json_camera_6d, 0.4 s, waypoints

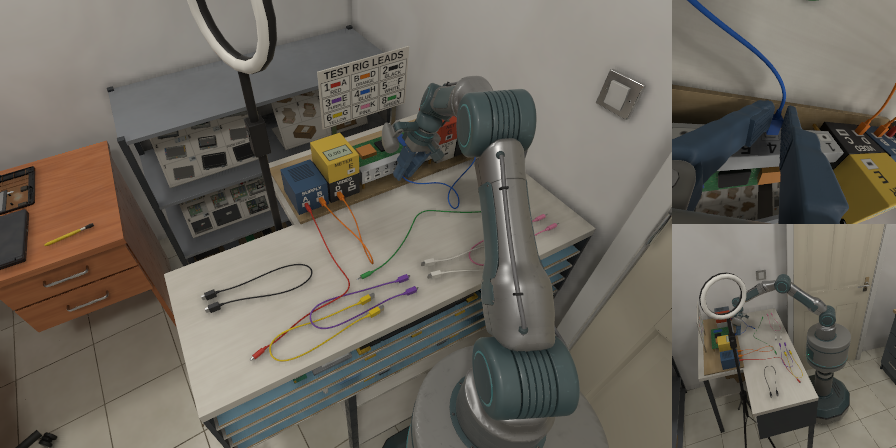R 185 -146 1230, -29 64 71, -87 14 -48, 14. Base. Camera 873, -6 -68 -73
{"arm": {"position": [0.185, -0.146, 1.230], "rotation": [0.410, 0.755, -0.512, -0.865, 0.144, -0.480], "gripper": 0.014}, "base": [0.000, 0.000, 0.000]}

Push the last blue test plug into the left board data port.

{"arm": {"position": [0.184, -0.148, 1.233], "rotation": [0.410, 0.760, -0.503, -0.868, 0.156, -0.472], "gripper": 0.000}, "base": [0.000, 0.000, 0.001]}
